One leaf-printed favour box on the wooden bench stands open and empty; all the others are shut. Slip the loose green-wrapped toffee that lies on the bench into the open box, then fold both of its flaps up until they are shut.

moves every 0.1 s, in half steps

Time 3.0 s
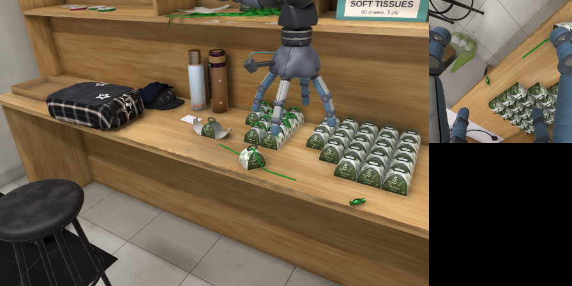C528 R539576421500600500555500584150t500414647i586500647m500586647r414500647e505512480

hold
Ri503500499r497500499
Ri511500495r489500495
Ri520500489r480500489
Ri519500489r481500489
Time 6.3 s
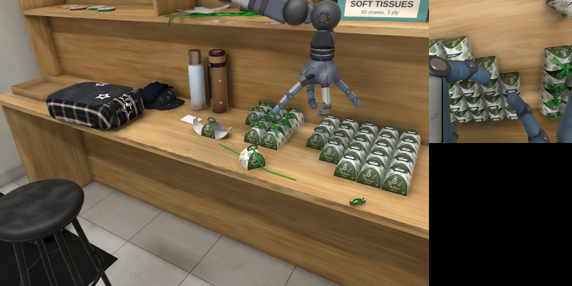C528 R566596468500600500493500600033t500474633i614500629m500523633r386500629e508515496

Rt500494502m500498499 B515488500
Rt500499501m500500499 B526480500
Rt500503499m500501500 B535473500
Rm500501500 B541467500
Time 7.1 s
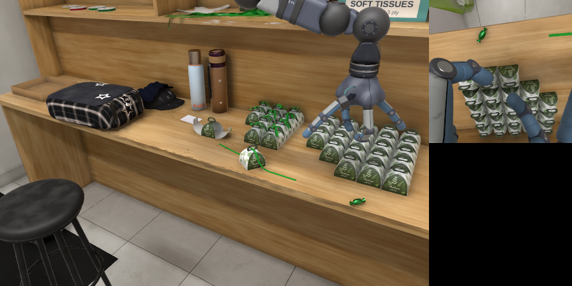C528 R579596428500600500493500600031t500477633i614500629m500523632r386500629e520515459

B534473500
B525480500
B514489500
hold
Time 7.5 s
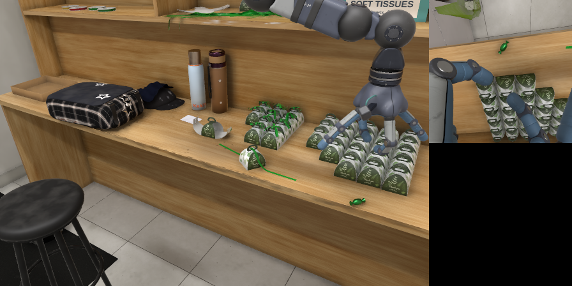C528 R583596416500600500493500600031t500477633i614500629m500523632r386500629e525515445

hold
hold
hold
hold
hold
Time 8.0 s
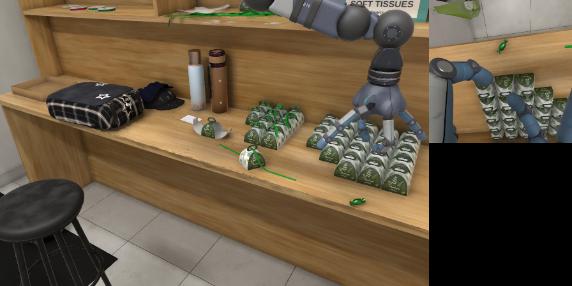C528 R583596417500600500493500600031t500477633i614500629m500523632r386500629e525515445

R500508500e500508500
R500522500e500522500
R500538500e500536500
R500548500e501542499
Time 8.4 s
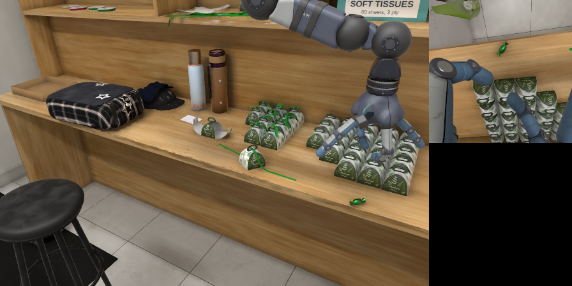C528 R583603417500600500493500600031t500477633i614500629m500523632r386500629e525519445

R500550500e501542499
R500544500e501540499
R500532500e499540501
R500516500e496530502
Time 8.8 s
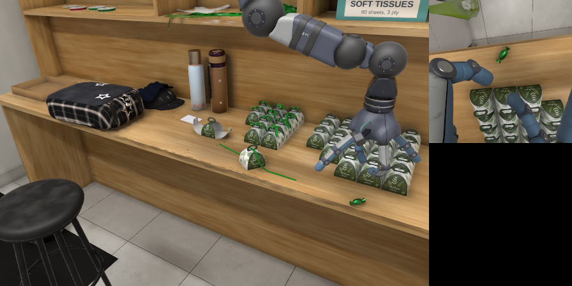C528 R583611417500600500493500600031t500477633i614500629m500523632r386500629e525528445

hold
hold
hold
hold
hold
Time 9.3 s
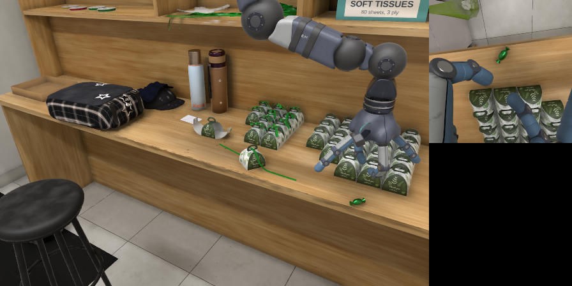C528 R583611417500600500493500600031t500477633i614500629m500523632r386500629e525529445

R500506500e500506500
R500516500e500516500
R500518500e500520500
R500510500e500512500
